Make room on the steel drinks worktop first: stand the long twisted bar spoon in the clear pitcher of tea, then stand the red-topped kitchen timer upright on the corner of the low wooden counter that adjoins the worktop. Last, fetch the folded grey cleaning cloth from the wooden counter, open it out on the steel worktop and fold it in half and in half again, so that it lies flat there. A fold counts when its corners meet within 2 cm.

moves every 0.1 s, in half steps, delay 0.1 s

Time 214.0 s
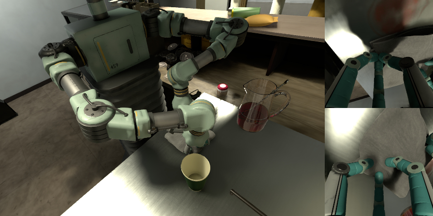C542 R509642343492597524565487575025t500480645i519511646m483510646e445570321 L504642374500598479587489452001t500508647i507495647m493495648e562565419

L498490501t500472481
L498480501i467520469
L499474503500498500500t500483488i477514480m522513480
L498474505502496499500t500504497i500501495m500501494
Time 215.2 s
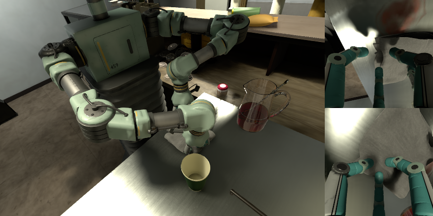C542 R509642343492597524565487575025t500480645i519511646m483510646e445570321 L504637377502599485592493463045t500531646i527485647m473485647e562562419

L499492512505488502500i499500500
L499492512507488501500
L499492512507488501500
L500492509506488499500
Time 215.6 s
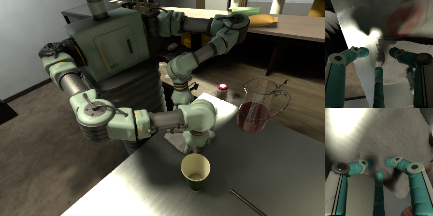C542 R509642343492597524565487575025t500480645i519511646m483510646e445570321 L505636378502599488595494469045t500531646i526485647m474485646e562562419

L499494507
hold
hold
hold
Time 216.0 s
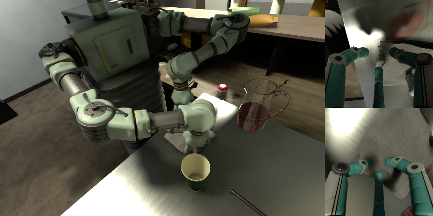C542 R509642343492597524565487575025t500480645i519511646m483510646e445570321 L505636379502599490596495472045t500531646i526485647m474485646e562561419

hold
L489496485500478500500t500501500i502499500m498499500e492502482
L481496471497456499500e482512464
L475496459497436499500e473518451
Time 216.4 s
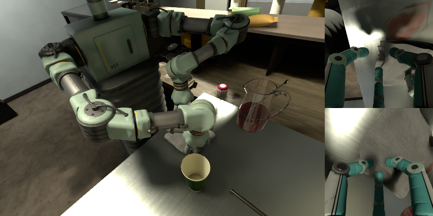C542 R509642343492597524565487575025t500480645i519511646m483510646e445570321 L504636378503599490598495480047t500531646i527484647m473484646e561562417

L472500453497432499500
L474510457499444498500
L478524462499462498500
L484530474
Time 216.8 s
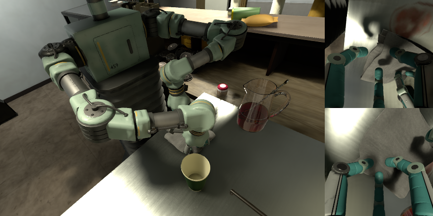C542 R509642343492597524565487575025t500480645i519511646m483510646e445570321 L501637371507599491599494512048t500532646i528484647m472484647e557566409

L493528484
L497524493
L500520496t500497500i496502500m503502500
L499514498t500496500m504502500
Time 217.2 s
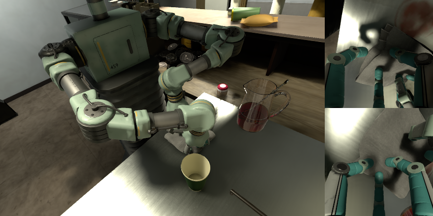C542 R509642343492597524565487575025t500480645i519511646m483510646e445570321 L500642369508599491599494516047t500531646i527484647m472484646e555569407

L501508497i496503500m504502500
Lt500496500i496503500m504503500
L501500497t500496500i496503500m504503500
Lt500496500i495502500m504503500
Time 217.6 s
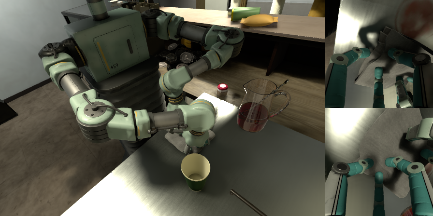C542 R509642343492597524565487575025t500480645i519511646m483510646e445570321 L500643368508599491599494516038t500527646i523487647m476486647e555570408

L501498497t500496500i495502500m505503500
L501498497t500495500i495502500m505503500
Lt500495500i495503500m505504500
L501500497t500495500i495503500m505505499
